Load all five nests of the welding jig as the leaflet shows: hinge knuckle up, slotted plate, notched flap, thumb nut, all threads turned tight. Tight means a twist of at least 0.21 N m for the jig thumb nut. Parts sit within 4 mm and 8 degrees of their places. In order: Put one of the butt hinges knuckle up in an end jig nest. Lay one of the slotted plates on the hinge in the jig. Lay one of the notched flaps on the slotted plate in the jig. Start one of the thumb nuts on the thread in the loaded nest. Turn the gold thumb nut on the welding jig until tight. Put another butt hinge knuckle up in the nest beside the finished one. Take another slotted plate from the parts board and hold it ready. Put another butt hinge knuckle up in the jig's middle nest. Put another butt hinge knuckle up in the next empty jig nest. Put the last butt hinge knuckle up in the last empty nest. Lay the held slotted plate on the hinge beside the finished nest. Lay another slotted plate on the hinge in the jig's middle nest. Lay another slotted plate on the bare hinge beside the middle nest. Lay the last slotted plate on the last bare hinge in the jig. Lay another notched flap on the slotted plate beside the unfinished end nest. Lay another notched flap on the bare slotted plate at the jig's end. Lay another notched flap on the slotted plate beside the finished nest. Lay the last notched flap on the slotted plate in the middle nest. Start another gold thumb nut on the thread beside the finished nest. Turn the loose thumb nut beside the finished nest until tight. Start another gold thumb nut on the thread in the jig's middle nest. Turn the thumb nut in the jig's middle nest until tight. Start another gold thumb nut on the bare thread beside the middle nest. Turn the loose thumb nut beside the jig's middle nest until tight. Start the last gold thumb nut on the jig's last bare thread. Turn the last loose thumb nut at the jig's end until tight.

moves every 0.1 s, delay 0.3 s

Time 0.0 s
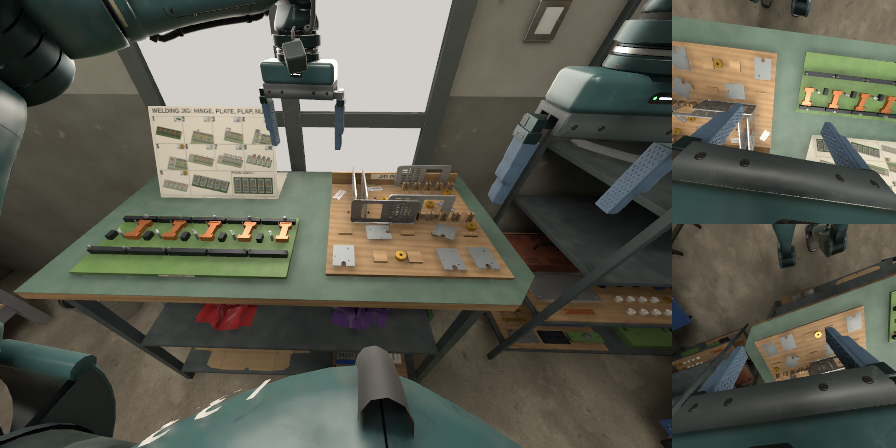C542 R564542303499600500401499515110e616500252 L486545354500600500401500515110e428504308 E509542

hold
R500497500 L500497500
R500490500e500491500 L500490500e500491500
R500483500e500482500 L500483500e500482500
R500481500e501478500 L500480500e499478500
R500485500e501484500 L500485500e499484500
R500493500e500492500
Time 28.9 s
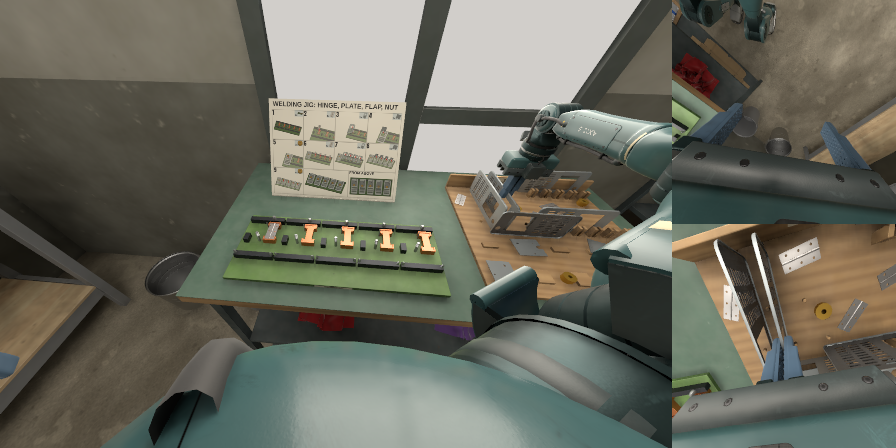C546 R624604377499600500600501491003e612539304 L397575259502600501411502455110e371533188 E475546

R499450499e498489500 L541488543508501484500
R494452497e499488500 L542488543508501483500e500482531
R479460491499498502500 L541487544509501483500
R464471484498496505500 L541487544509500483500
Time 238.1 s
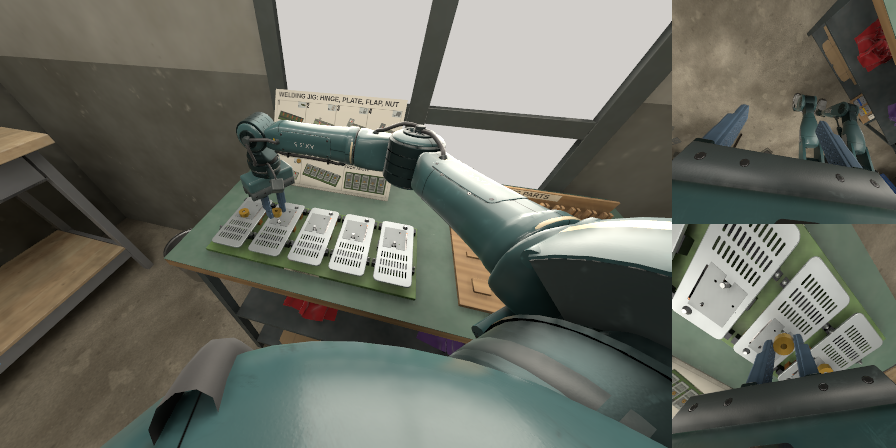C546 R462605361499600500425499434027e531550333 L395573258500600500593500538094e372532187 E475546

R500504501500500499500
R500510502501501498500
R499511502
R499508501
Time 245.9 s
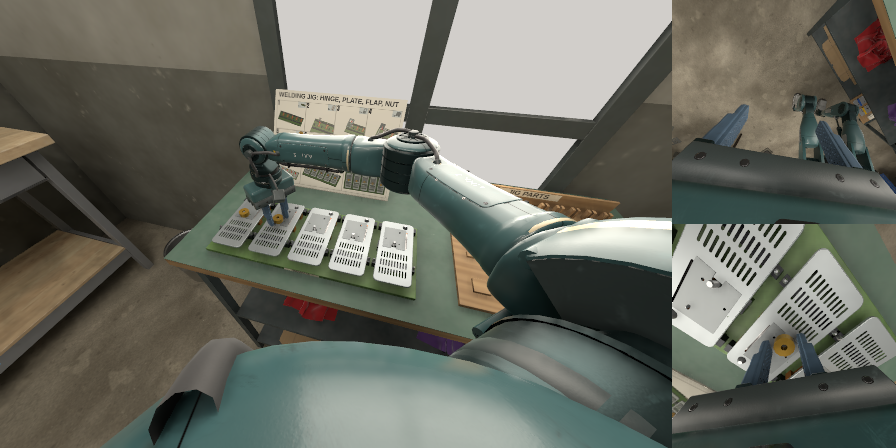C546 R462612362501600500425500434027e530552333 L395573258500600500593500538094e372532187 E475546

R500500500500524500500
R500500500500546500500e500505499
R500500500500557500500
R500500500500559500500
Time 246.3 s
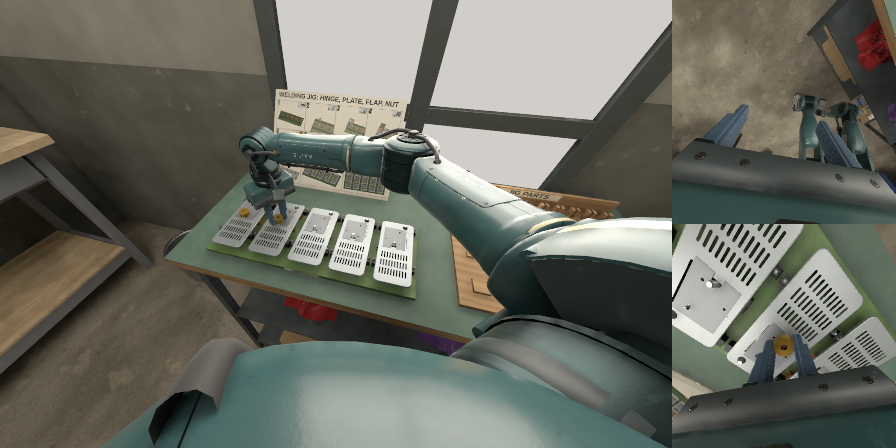C546 R462612362501600500421500438025e530552333 L395573258500600500593500538094e372532187 E475546

R500500500500559500500
R500500500500560500500
R500500500500560500500
R500500500500559500500
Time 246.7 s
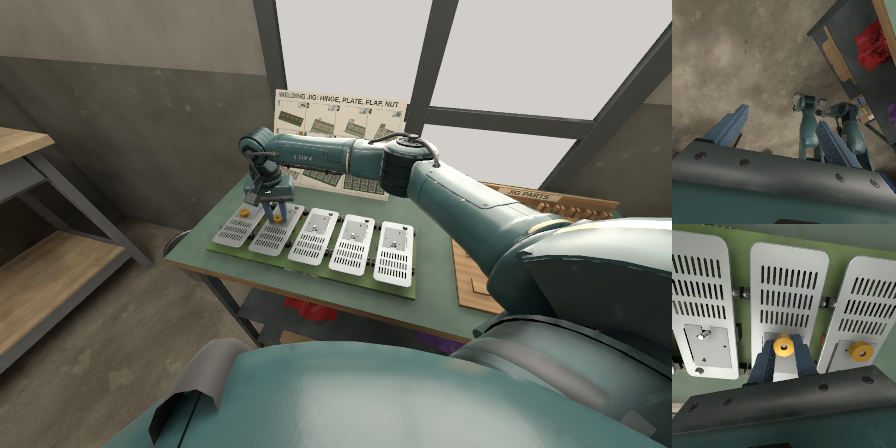C546 R462612362501600500401501514025e529554332 L395573258500600500593500538094e372533187 E475546

R500500500500559500500
R500500500500560500500
R500500500500560500500
R500500500500559500500
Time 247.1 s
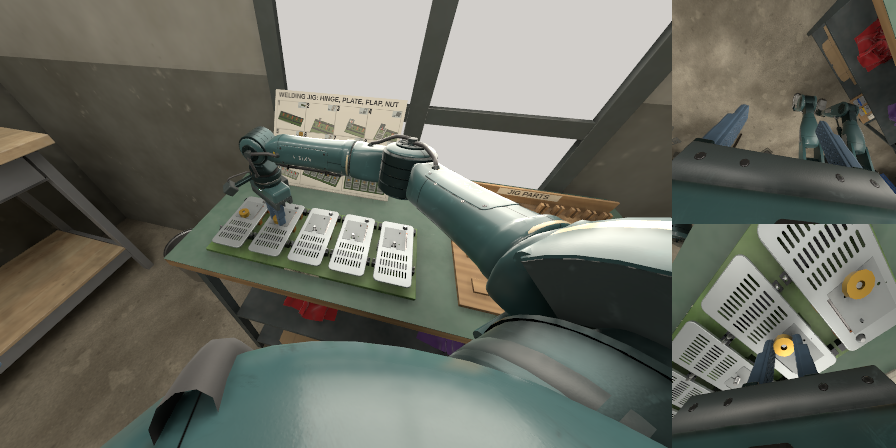C546 R462613361501600500446501584025e529555332 L395573258500600500593500538094e372533187 E475546

R500500500500559500500
R500500500501560500500
R500500500501560500500
R500500500501559500500
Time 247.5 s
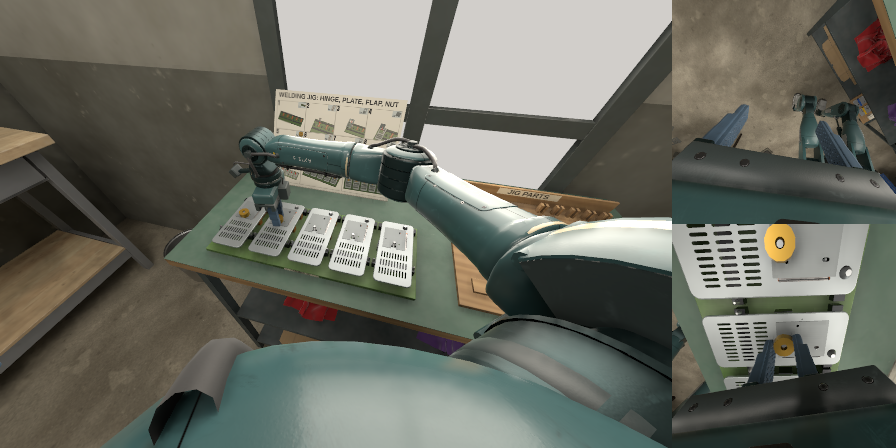C546 R462613361501600500528500596025e529556332 L395573258500600500593500538094e372533187 E475546

R500500500501559500500
R500500500501560500500e500508498
R500500500500560500500
R500500500500559500500
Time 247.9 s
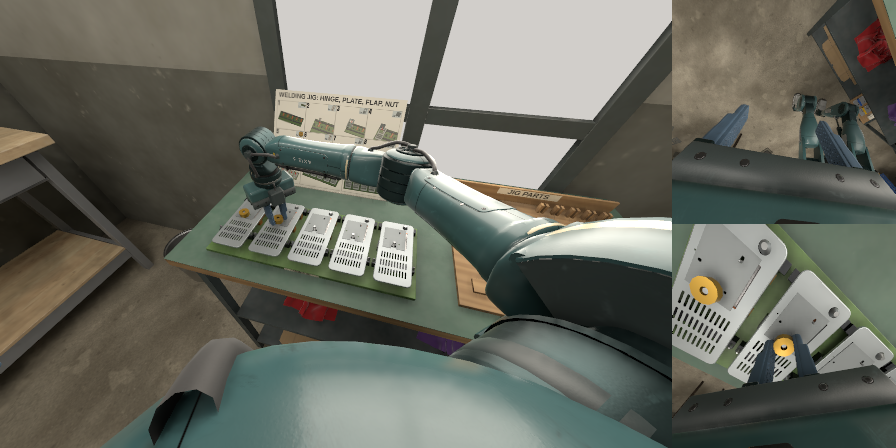C546 R462613361501600500591499542025e529558331 L395573258500600500593500538094e372533187 E475546

R500500500500559500500
R500499500500556500500
R500499500500536500500
R500499500501514500500
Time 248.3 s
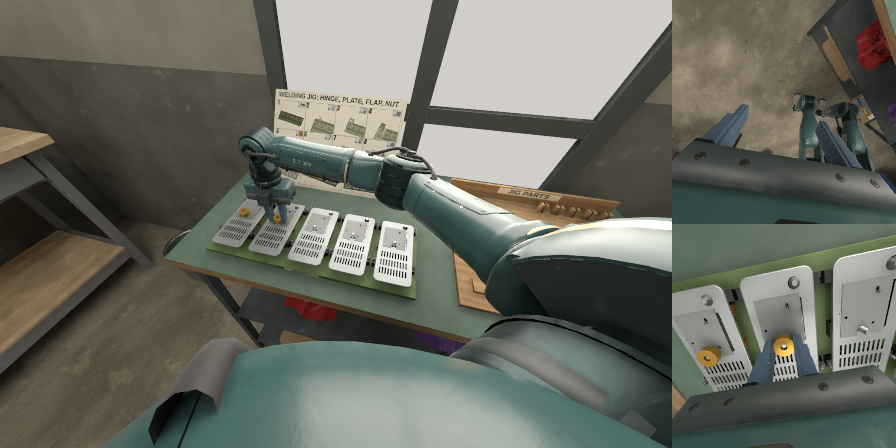C546 R462612361501600500591499459025e529561331 L395573258500600500593500538094e372532187 E475546

hold
hold
hold
hold
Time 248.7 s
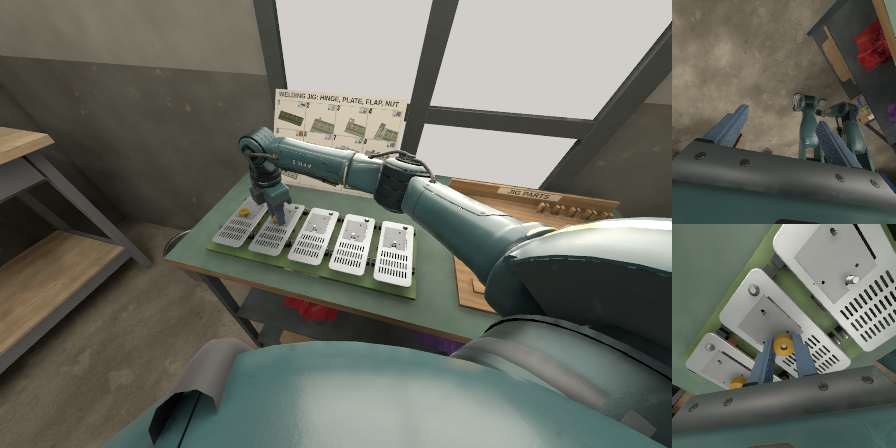C546 R462613361501600500565499424025e529561330 L395573258500600500593500538094e372532187 E475546

hold
hold
hold
R500498500500500500511
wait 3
R500501500500487500500
R500501500500464500500
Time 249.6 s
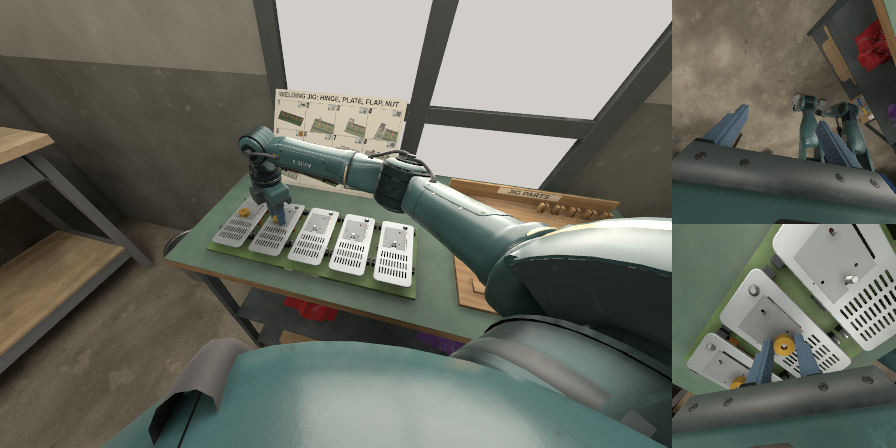C546 R462612361501600500565499424036e529561331 L395573258500600500593500538094e372532187 E475546

R501500500500447500500
R501500500500442500500
R500500500500441500500
R500500500500441500500
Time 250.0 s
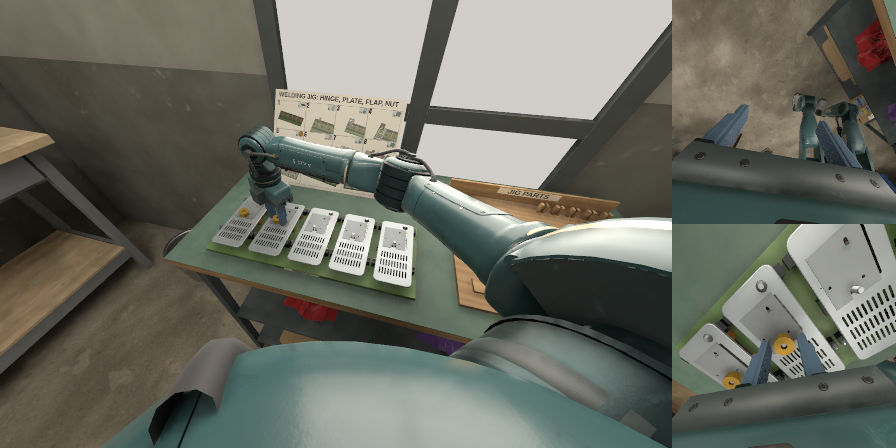C546 R462612361501600500586499450036e529560331 L395573258500600500593500538094e372532187 E475546

R500500500500441500500
R500500500500440500500
R500500500500440500500
R500500501500441500500
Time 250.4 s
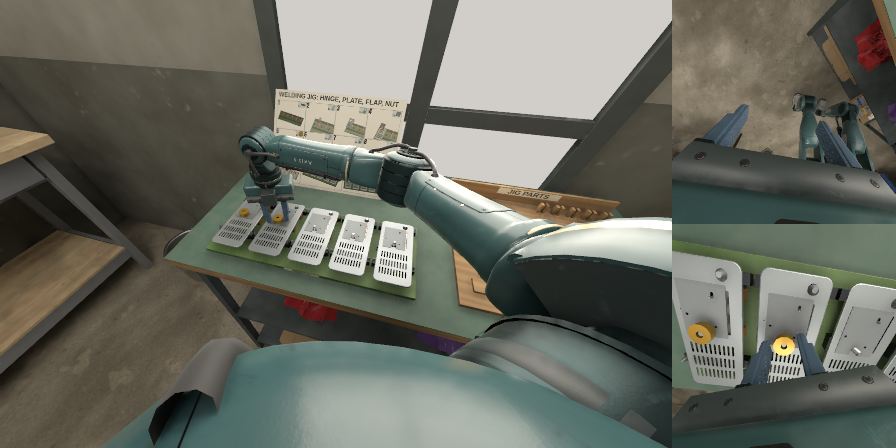C546 R462612361501600500595499532036e529558332 L395573258500600500593500538094e372532187 E475546

R500500500500441500500
R500500500500441500500
R500500500500441499500
R500500500500441499500
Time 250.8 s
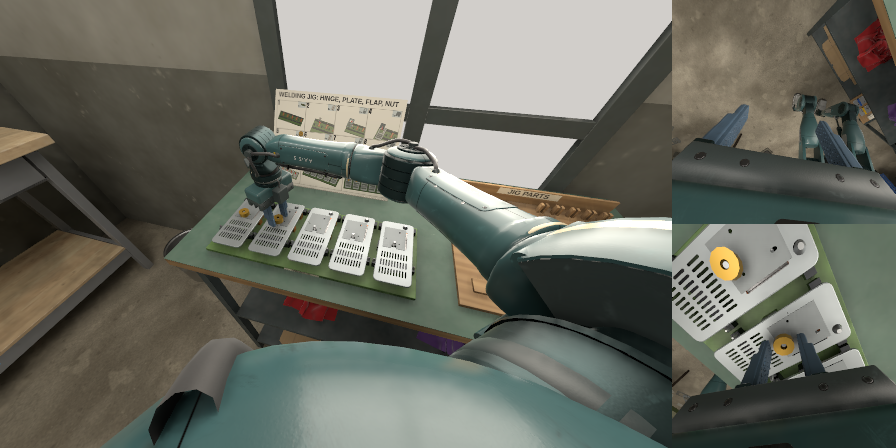C546 R462612362501600500538500592036e530556332 L395573258500600500593500538094e372532187 E475546

R500500500500440500500
R501500500500440500500
R500500500500441500500
R499500500500441500500
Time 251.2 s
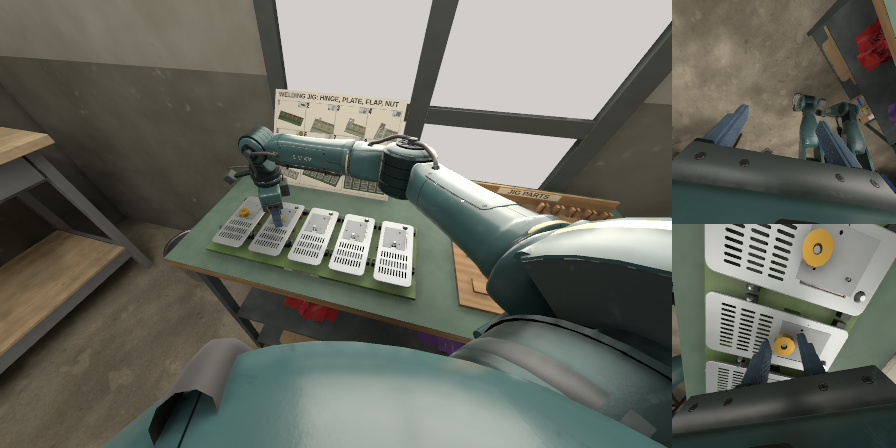C546 R462612361501600500455501589036e529554332 L395573258500600500593500538094e372532187 E475546

R500500500500440500500
R500500500500440500500
R500500500500441499500
R500500500500441499500
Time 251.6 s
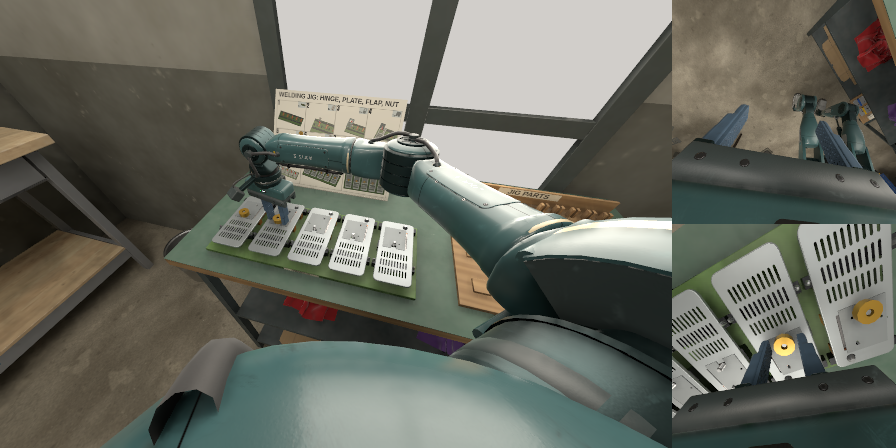C546 R462612362501600500403501525036e530553333 L395573258500600500593500538094e372532187 E475546

R500500500500453499500
R500500500500476500500
hold
hold
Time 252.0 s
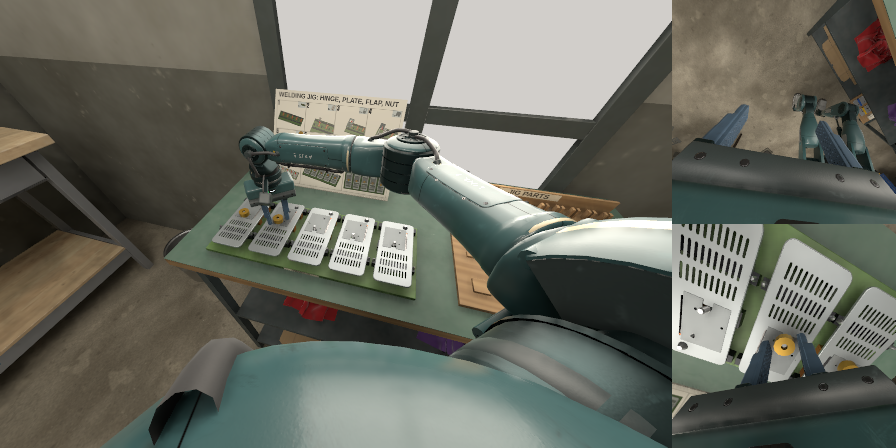C546 R462612362501600500417501444036e530552333 L395573258500600500593500538094e372532187 E475546

hold
hold
R500501500
hold
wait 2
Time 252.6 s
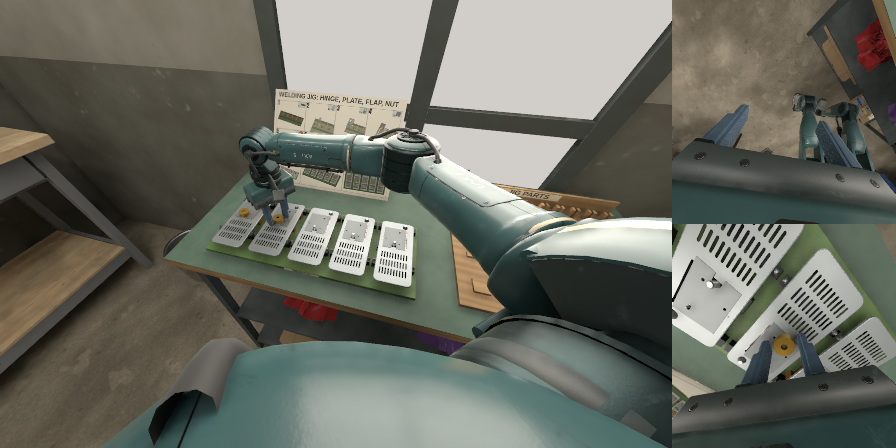C546 R462612362501600500424501435036e530552333 L395573258500600500593500538094e372532187 E475546

R500500500500500500477
hold
hold
hold
hold
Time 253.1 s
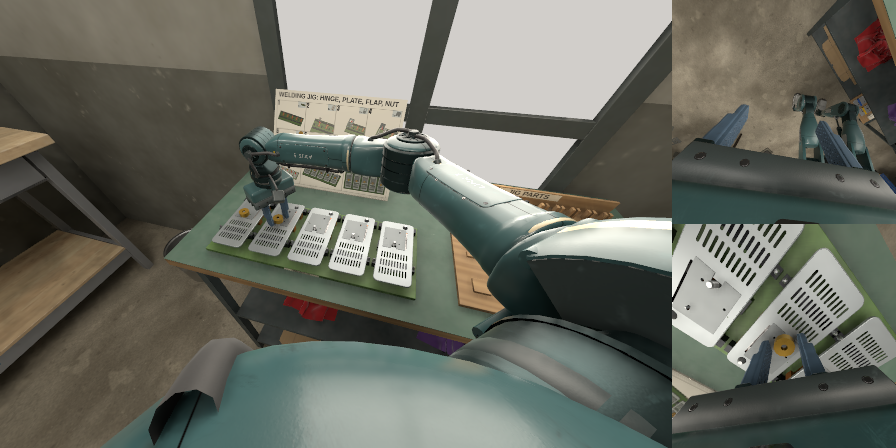C546 R462612362501600500424501435030e530552333 L395573258500600500593500538094e372532187 E475546

hold
R500500500500513500500
R500500500500535500500e500505499
R500500500500552500500
R500500500500558500500
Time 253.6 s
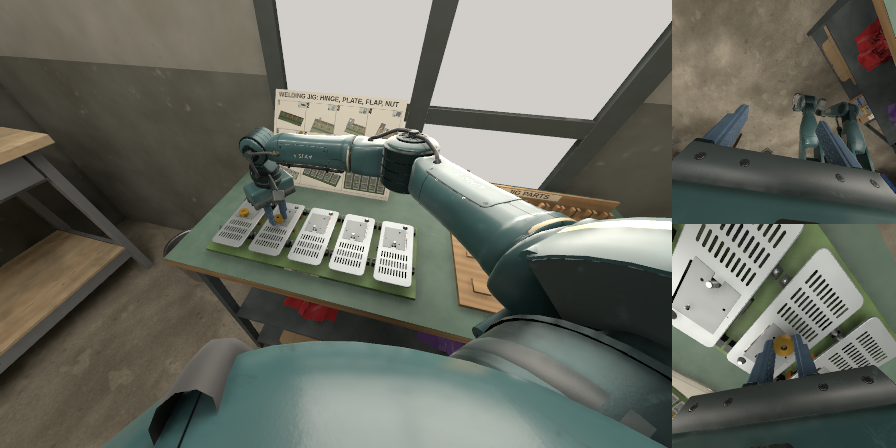C546 R462612362501600500423501436025e530552333 L395573258500600500593500538094e372532187 E475546

R500500500500560500500
R500500500500560501500
R500500500500559501500
R500500500500559501500
